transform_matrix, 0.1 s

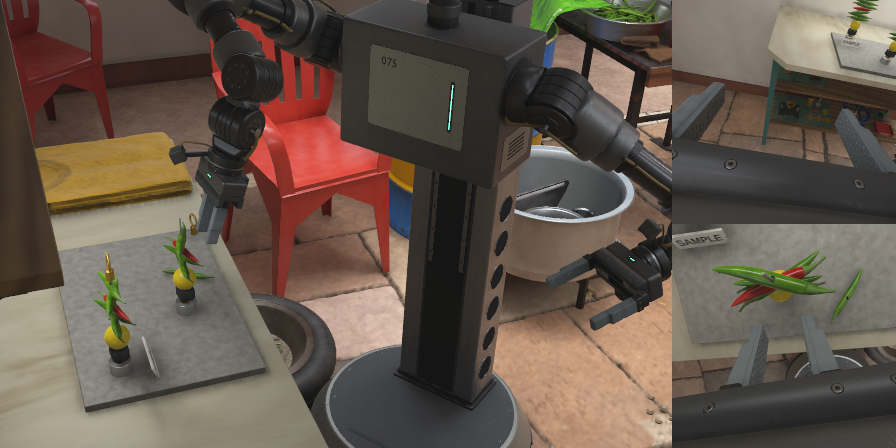R 560 -158 171, 26 -14 -95, -46 -89 0, 34. L 397 458 195, 80 -52 -30, -55 -83 -5, 110. Camera 1588 829 1040, -70 -49 -52, -58 81 2
right matrix: 0.849 -0.457 0.265 0.560 -0.436 -0.889 -0.138 -0.158 0.299 0.001 -0.954 0.171; gripper: 0.034
left matrix: 0.224 -0.552 0.803 0.397 -0.201 -0.832 -0.517 0.458 0.954 -0.045 -0.298 0.195; gripper: 0.110

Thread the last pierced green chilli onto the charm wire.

right matrix: 0.903 -0.296 0.311 0.552 -0.282 -0.955 -0.092 -0.161 0.324 -0.005 -0.946 0.162
left matrix: 0.224 -0.552 0.803 0.397 -0.201 -0.832 -0.516 0.458 0.954 -0.045 -0.297 0.195
